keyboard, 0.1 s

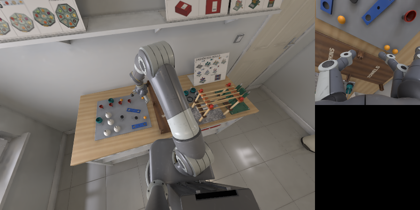R -122 772 570, 6 100 4, -62 1 79, 63, tips 0 -44 176, 30 124 157, 0 42 178, -30 124 157. Base. Head -5 57. Camera 922, 0 84 54, 100 0 0

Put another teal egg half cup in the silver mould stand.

> a23 f2 s8 q3
